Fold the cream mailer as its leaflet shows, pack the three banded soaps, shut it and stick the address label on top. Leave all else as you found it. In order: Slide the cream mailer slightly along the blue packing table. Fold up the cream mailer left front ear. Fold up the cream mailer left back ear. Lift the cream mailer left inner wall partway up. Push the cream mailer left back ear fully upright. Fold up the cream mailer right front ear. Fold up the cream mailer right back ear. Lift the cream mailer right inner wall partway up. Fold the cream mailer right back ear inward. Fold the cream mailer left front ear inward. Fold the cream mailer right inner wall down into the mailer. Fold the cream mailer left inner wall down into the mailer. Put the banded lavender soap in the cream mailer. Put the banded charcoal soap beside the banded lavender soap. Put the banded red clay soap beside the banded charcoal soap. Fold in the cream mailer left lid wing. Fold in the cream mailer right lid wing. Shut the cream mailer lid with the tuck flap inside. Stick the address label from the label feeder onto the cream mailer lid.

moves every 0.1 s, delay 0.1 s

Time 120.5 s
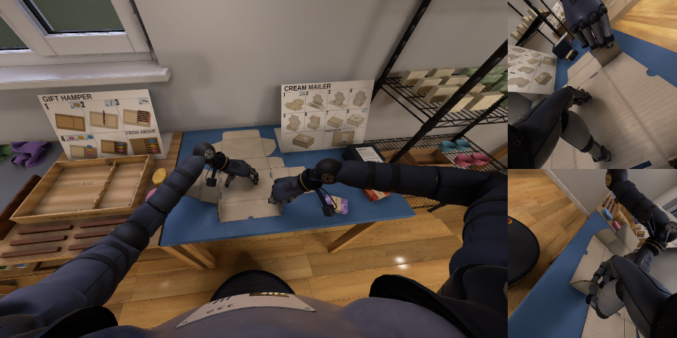C552 R525643322498599515400499490000t518541606i519556608m506544570r490540564l479539558e620573292 L488651347503600503401504486096t515515621i521394624m504393625r487393621l471396602e421616280 E495552

R500501506i503484489m500500497r500500497
R499498510i503483489m500500497r500500497l501501497 Lm502522503
R498496514m500500497r500500497
R498495517m500500497r500500497l500500498
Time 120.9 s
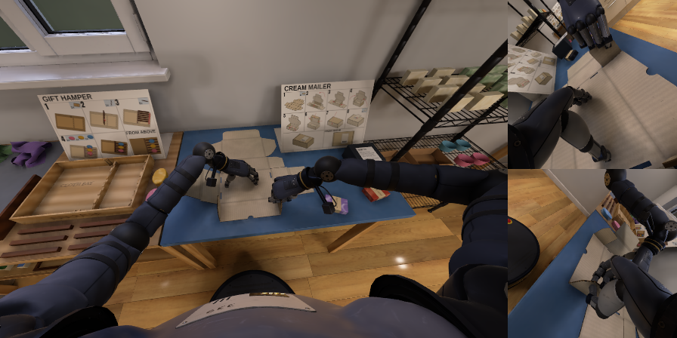C552 R525641324498599514400499490000t518541606i519555608m506544567r491540561l479540555e619573293 L488651347503600503401504486096t515515621i521394624m504393625r487393621l471396602e421616280 E495552

R498495520t502516489m500500497r500500497l500500498
R498496524 Lt500492502
R497497526
R497500527m500501499r499501498l500501498
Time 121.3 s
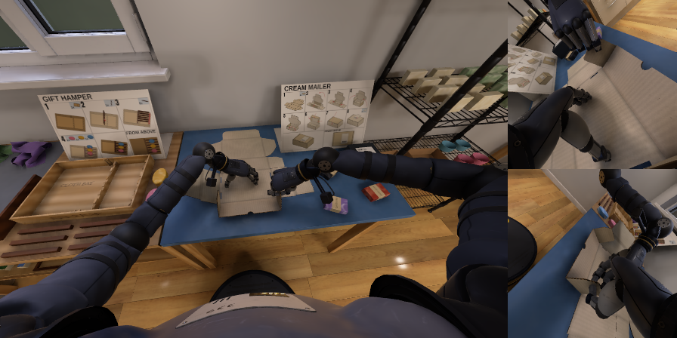C552 R524639331498599514400499490000t518541606i519555608m506544564r491540558l479540553e617572296 L488651347504600503401504486096t515515621i521394624m504393625r487393621l471396602e421616280 E495552

R497503527
R497506526
R497508524i503483488r500502499l500501499
R498510521e490502509
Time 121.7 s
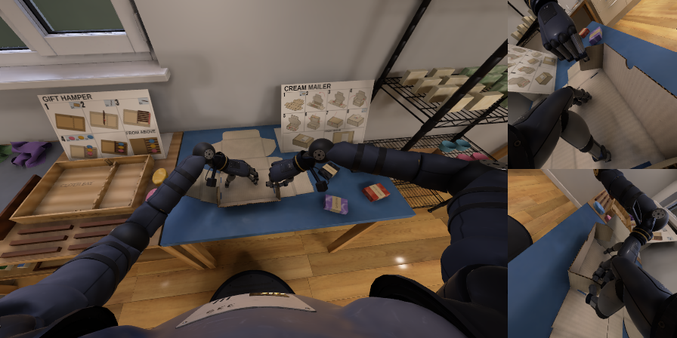C552 R523640339498599514400499490000t518541606i519555608m506545563r490541556l478541551e613574299 L488651347504600503401504486096t515515621i521394624m504394625r487393621l471396602e421616280 E495552

R498511519 Lm501521502
R498511516
R498511513
R499510510
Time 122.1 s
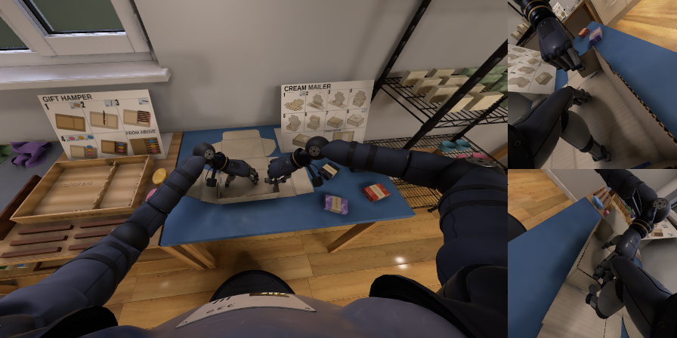C552 R522643344498599514400499490000t518541606i519555608m506545563r490542556l478542551e610575302 L488651347504600503401504486096t515515621i521394624m504394625r487393621l471396602e421616280 E495552

R499509507
hold
R499505503
hold
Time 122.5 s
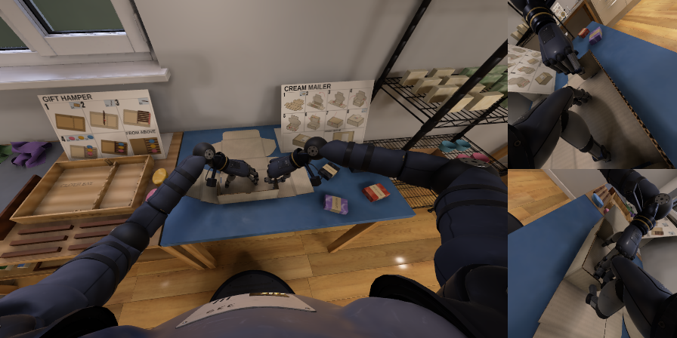C552 R522645345498599514400499491000t518541606i519555608m506545563r490542556l478542551e610576302 L488651347504600503401504486096t515515621i521394624m504394625r487393621l471396602e421616280 E495552

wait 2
R500500501t502514491i503485490
R500497500t501506497i501493496
R500495498t500499500i500501500
R500494496t500498500i500502500
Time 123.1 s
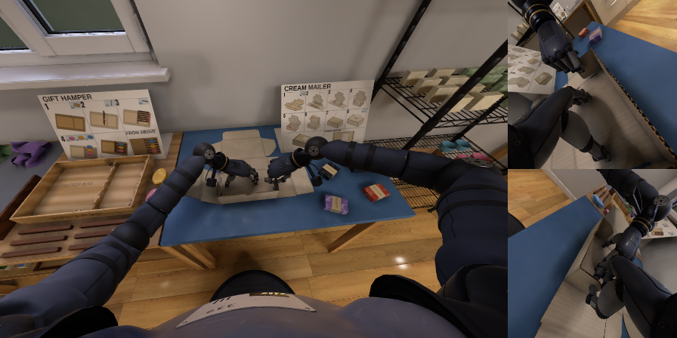C552 R523643344498599514400499490000t518541606i519555608m506545563r490542556l478542551e611575301 L488651347504600503401504486096t515515621i521394624m504394625r487393621l471396602e421616280 E495552

R500494495t500497500i500504500
R501493497498501500500t500500499i500501500
R501484509492502502500t500497500i500503500 Lm501520502
R503475524488503505500t500488501i499510500m500499505r500500503l500498504
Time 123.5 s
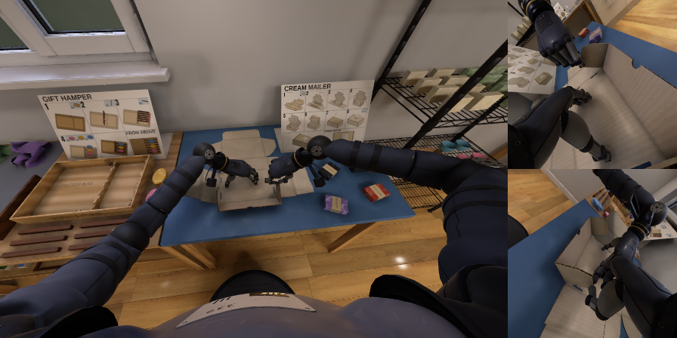C552 R523638343497599510400498492000t518539605i519558608m506545563r490542556l478542551e612573301 L488651347504600503401504486096t515515621i521394624m504394625r487393621l471396602e421616280 E495552

R508485540495505508500t498480502i497519500m500500506r500499504l500499503
R514503550505508508500t498481501m500500506r500500505l501498506e497506501
R517519553509509507500t497488501i498510500m500500506r500500504
R514526553509508505500t499494500m500499505r500500504l500500503
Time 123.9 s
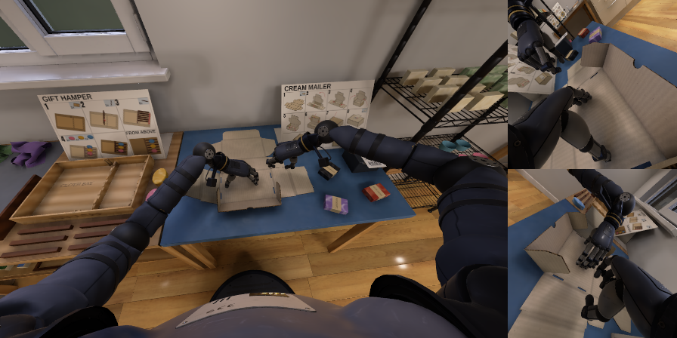C552 R528636361487598512401487502027t516518607i516576608m506544570r490542561l479539556e610576302 L488651347503600503401504486096t515515621i521394624m504394625r487393621l471396602e421616280 E495552

R509532551506504503500m500499504l500500502
R504534547r500500502l500500502
R500534533r500500502
R498531519r500499501
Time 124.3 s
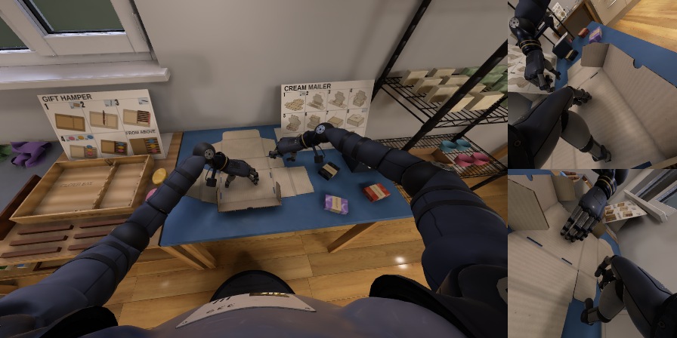C552 R530649379485597517401484504030t516516607i516577608m506543574r490542564l478539559e598585307 L488651346504600503401504486096t515515621i521394624m504394625r487393621l471396602e421616280 E495552

R499523509r500499501e487508503
R499513504e495502502
R497506502r500499501
R494506501
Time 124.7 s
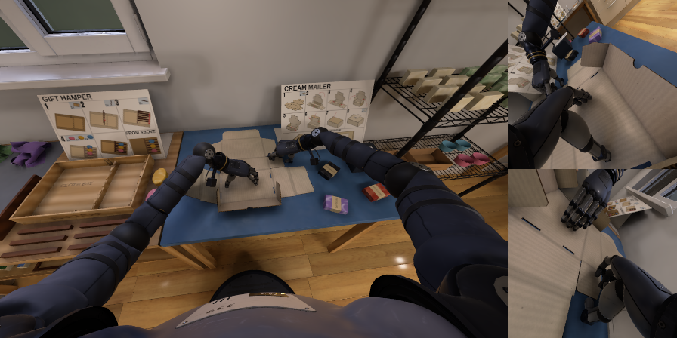C552 R530654381485597518401484504030t515516607i516577608m506543574r490541565l479539559e594587308 L488651347503600503401504486096t515515621i521394624m504394625r487393621l471396602e421616280 E495552

R491506501 Lm502520503
R490505500t501500500l500500501
R492505500
hold
